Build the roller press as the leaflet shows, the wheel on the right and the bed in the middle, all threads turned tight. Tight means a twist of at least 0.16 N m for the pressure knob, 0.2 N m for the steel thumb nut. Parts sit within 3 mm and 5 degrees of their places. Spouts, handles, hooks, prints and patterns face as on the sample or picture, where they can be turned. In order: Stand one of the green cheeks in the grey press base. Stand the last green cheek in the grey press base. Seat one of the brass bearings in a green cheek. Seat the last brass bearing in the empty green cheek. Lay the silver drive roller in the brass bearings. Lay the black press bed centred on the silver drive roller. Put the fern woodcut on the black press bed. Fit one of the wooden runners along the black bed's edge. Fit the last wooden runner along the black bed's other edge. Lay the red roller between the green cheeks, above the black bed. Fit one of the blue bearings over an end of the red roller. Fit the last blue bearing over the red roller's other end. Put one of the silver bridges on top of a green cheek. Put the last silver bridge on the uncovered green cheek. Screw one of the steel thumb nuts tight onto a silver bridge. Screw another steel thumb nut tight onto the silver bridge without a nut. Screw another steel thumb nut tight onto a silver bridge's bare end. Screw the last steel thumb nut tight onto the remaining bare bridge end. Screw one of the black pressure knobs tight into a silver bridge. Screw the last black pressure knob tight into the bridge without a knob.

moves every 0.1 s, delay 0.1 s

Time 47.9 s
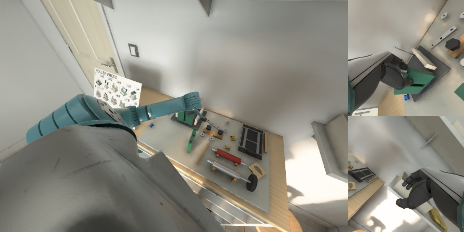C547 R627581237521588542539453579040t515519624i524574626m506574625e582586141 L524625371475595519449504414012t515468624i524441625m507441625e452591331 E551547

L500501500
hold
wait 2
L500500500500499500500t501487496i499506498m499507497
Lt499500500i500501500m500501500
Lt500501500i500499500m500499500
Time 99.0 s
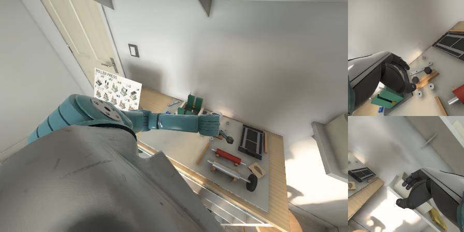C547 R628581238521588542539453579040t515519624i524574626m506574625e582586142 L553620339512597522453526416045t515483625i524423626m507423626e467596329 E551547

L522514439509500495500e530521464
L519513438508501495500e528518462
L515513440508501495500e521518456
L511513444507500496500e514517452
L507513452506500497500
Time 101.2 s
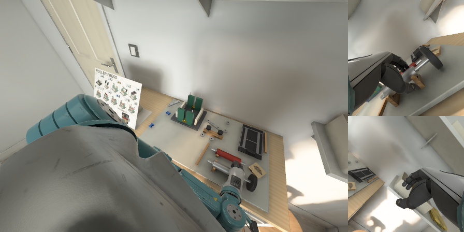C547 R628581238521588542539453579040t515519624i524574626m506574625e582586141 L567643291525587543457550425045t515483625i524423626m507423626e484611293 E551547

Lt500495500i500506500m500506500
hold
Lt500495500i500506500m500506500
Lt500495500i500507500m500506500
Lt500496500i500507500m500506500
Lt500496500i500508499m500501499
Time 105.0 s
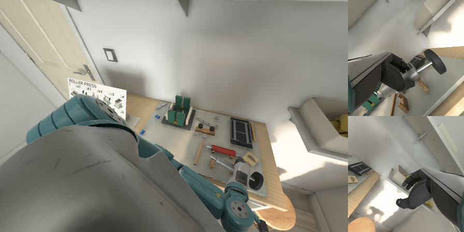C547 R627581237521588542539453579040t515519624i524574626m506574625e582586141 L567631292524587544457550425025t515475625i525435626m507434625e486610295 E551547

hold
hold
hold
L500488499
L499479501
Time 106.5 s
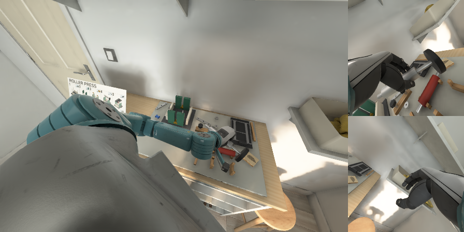C547 R627581237521588542539453579040t515519624i524574626m506574625e582586141 L558617323534592520427539443025t516475625i525435626m507435625e455590333 E551547

L480491540495517502500e458447528
L479492539495517503500i496521492m498516494e464446522
L477491539496517504500e470447516
L476491537496516504500e476450511
L478491532496514503500
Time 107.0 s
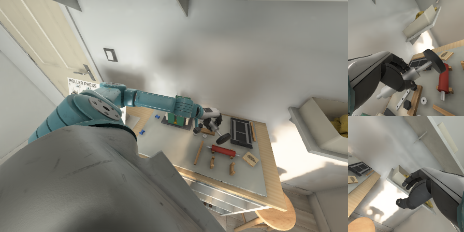C547 R627581237521588542539453579040t515519624i524574626m506574625e582586141 L548614341531595503412530464025t516475625i525435626m506435625e439568343 E551547

L480491528497512502500
L481493525497512502500
L481493524497512503500
L480492523497512503500
L477492523498513504500
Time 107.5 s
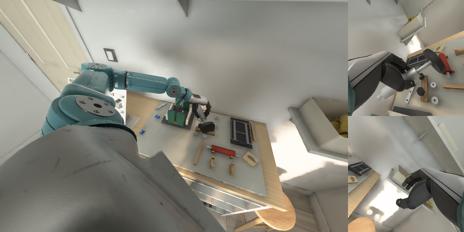C547 R628581237521588542539453579040t515519624i524574626m506574625e582586141 L537612357525596492404523484025t516475625i525435626m506435625e433553345 E551547

L473492525498514504500
L470492527497516504500
L468491528497517504500
L468492527498517505500
L468494525499516505500
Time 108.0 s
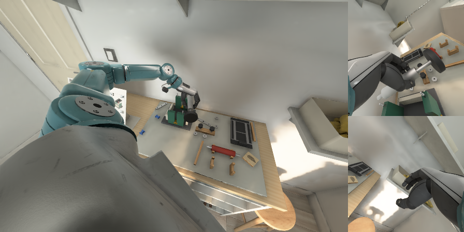C547 R628581237521588542539453579040t515519624i524574626m506574625e582586141 L522609371514597482402516509025t516475625i525435626m506435625e434552345 E551547

L471499521499514505500
L476508516499511504500
L483516511499508504500
L491519505
L498517500
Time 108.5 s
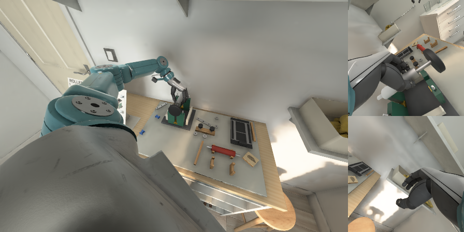C547 R628581237521588542539453579040t515519624i524574626m506574625e582586141 L508612381503598479405510531025t516475625i525435626m506435625e441556347 E551547

L501513498
L500507499
L500502500
hold
hold
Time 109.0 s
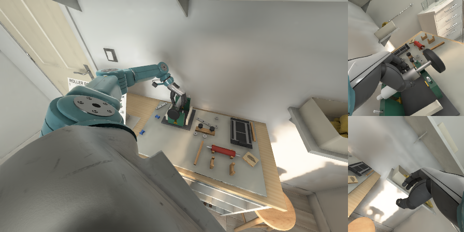C547 R628581237521588542539453579040t515519624i524574626m506574625e582586141 L507619381502598479405509531025t516475625i525435626m506435625e443559347 E551547

hold
hold
Lt505460482
hold
L500496499
hold
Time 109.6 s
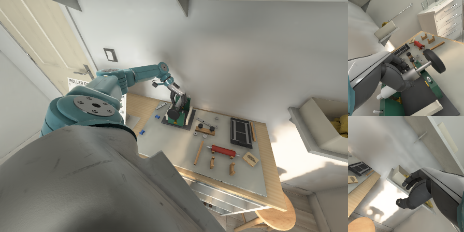C547 R628581237521588542539453579040t515519624i524574626m506574625e582586141 L507619381502598479405509531025t515474625i525435626m506434625e443559347 E551547

hold
hold
L501498499502499500500
L502499498504498499500
L501499498504498499500
L501498499503499499500
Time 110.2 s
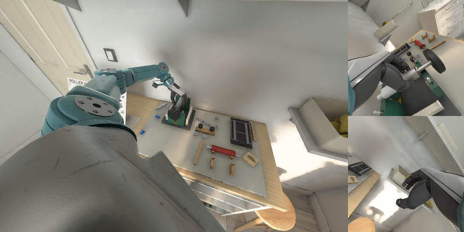C547 R628581237521588542539453579040t515519624i524574626m506574625e582586141 L508620381503598482405508531025t515474625i525435626m506434625e441559347 E551547

L501497500502499499500
hold
hold
hold
hold
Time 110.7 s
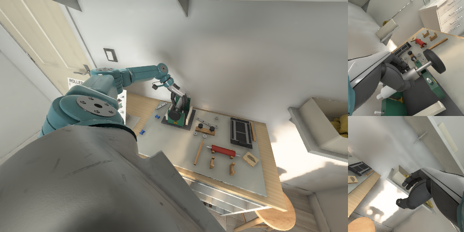C547 R628581237521588542539453579040t515519624i524574626m506574625e582586141 L508620381504599485405509529025t515474625i525435626m506434625e439558346 E551547

L500499499
L499501500
L499502500
L499502500
L500502500
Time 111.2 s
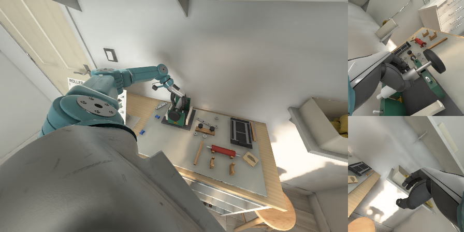C547 R628581237521588542539453579040t515519624i524574626m506574625e582586141 L508621381504599485405509529025t515474625i525435626m506434625e439559346 E551547

L500502500
L500501499
hold
hold
hold
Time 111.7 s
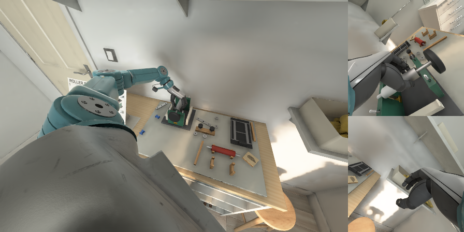C547 R628581237521588542539453579040t515519624i524574626m506574625e582586141 L508623381504599485405509529025t515474625i525435626m506434625e440560346 E551547

L500505500
L500514500
L500522499
L500523500500499500500
L500524499
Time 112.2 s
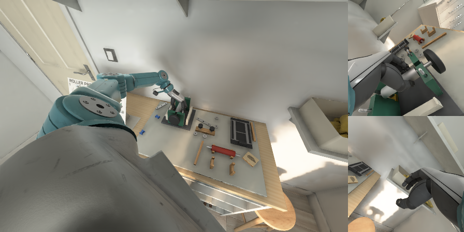C547 R628581237521588542539453579040t515519624i524574626m506574625e582586141 L508632381505599485405509529025t515474625i525435626m506434625e443564346 E551547

L500522500
L500517500
L500512500
L500507499i496522491m500517492
hold
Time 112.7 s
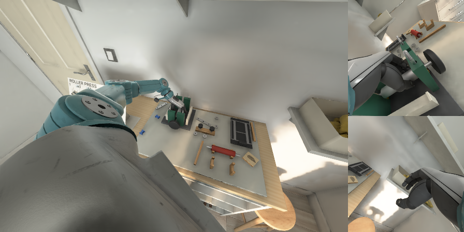C547 R628581237521588542539453579040t515519624i524574626m506574625e582586141 L508642381505599485405509529025t515474625i525435626m506434625e447569345 E551547

hold
hold
L500498500m499515493
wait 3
L500501500t503475492i497514496m500510496
Lt500496499i499502499m500502499
Lt500501500i500499500m500499500
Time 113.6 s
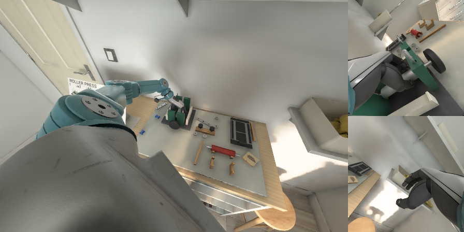C547 R628581238521588542539453579040t515519624i524574626m506574625e582586142 L508642381505599485405509529025t515475625i524435626m507434625e447569345 E551547

Lt500501500i501499500m500499500
Lt500501500i500498500m500498500
Lt500502500i500498500m500498500
Lt500506500i500493500m499493500
L500499500t500506500i500492500m499492500
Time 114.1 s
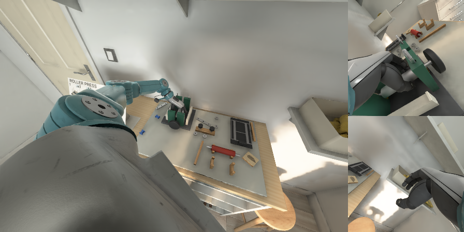C547 R628581238521588542539453579040t515519624i524574626m506574625e582586142 L508642381504599485405509529032t515478625i524431626m507431625e447569345 E551547

L500498500t500504500m500495500
L500496500t500501500i499498500
L500494500
L500492500
L500489500t500499500
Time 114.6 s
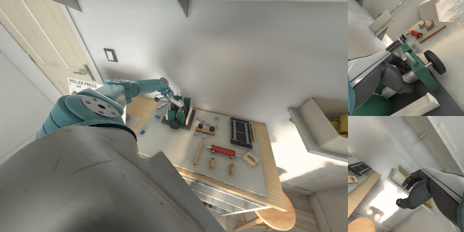C547 R628581238521588542539453579040t515519624i524574626m506574625e582586142 L508640381504599485405509529043t515483625i524424626m507424625e446569345 E551547

L500487500
L500489500
L500492500
L500495500
hold
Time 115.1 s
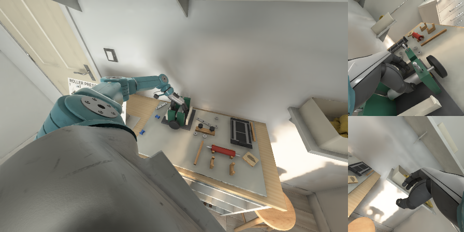C547 R628581238521588542539453579040t515519624i524574626m506574625e582586142 L508635381504599485405509528042t515482625i524424626m507424625e444566346 E551547

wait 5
L500501500
hold
hold
hold
L500489500t500494500i500506500m499505500
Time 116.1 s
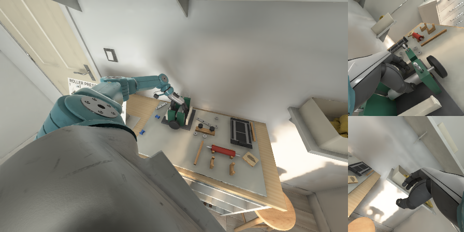C547 R628581238521588542539453579040t515519624i524574626m506574625e582586141 L508634381504599485405509529042t515482625i524424626m507424625e444566346 E551547

L500475500
L501461500m500505500
L505455497500497500500t501492498i500505499m500504499
L523463488501488501500t500499500i500501500m500501500
L541477477502479501500t500501500
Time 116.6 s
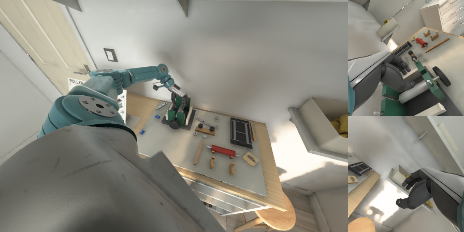C547 R628581238521588542539453579040t515519624i524574626m506574625e582586141 L510618380505599486403508525027t515473624i524432626m506431625e439559346 E551547

L550492471502476501500
L551501471502475501500
L550506472502475501500
L550506472501476500500
L550507471501475501500
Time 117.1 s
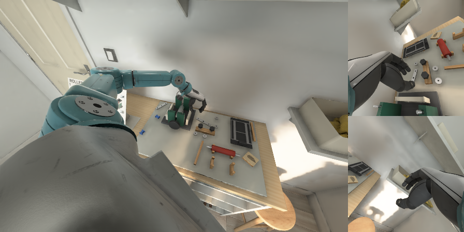C547 R628581238521588542539453579040t515519624i524574626m506574625e582586141 L535616366506600493402505482030t515476624i524431626m506431625e439557347 E551547

L554508470502473502500
L559508470502470502500
L561508469502469502500
L561508468502469502500
L560508468501469502500
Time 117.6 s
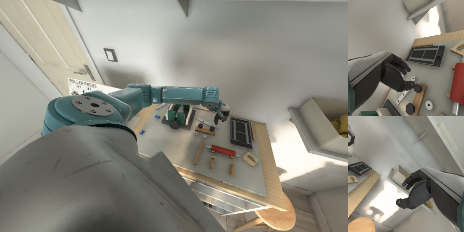C547 R628581237521588542539453579040t515519624i524574626m506574625e582586141 L565620350505600498422502437030t515476624i524431626m506431625e466573345 E551547

L559509468501469503500
L557512469500471504500
L550518472500474503500e573494452
L534526480501482502500
L518531490501489501500
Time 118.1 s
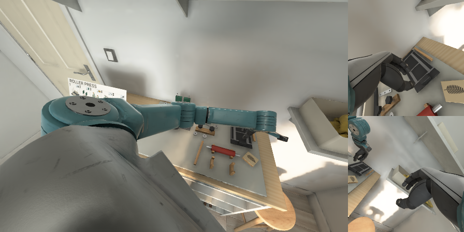C547 R627581238521588542539453579040t515519624i524574626m506574625e582586142 L594627334501600500462500408030t515476624i524431626m506430625e508579325 E551547

L505529497
L500521500
L499511501
L500504500
hold
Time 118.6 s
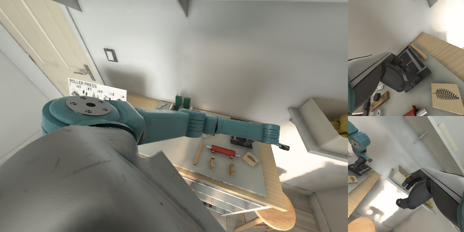C547 R628581238521588542539453579040t515519624i524574626m506574625e582586141 L597637332501600500468500405030t515476624i524431626m506430625e515580315 E551547

hold
hold
L499509501500500501500
L499518502
L500520501
L500516501
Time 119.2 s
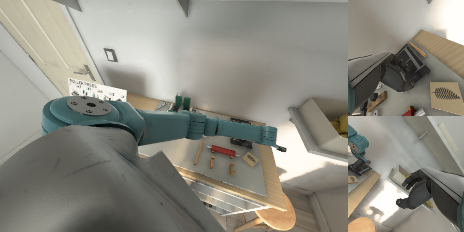C547 R628581238521588542539453579040t515519624i524574626m506574625e582586142 L596642333499600500468500405030t515476624i524431626m506430625e516581314 E551547

L500509500
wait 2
L500500500
hold
Lt500495500i500507499m500505500
hold
Lt500495500i500506500m500505500
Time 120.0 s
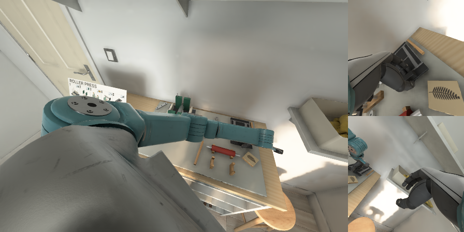C547 R628581238521588542539453579040t515519624i524574626m506574625e582586142 L597645333500600500468500405027t515475624i524433626m506432625e516582312 E551547

Lt500495500i500505500m500505500
Lt500496500i500505500m500505500
Lt500496500i500506500m500505500
Lt500501500i500500499m500505500
Lm500503500
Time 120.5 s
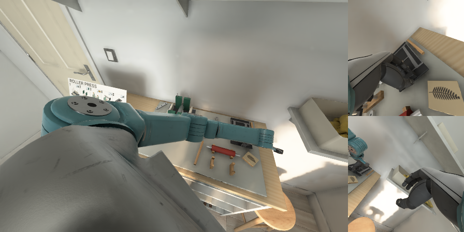C547 R628581238521588542539453579040t515519624i524574626m506574625e582586141 L597645333500600500468500405014t515469625i524441626m506440626e517582312 E551547

Lt501489497i499506498m500503498
Lt502479493i498511497m500506496
Lt502474490i498513496m499510494
Lt502476491m499510495
hold
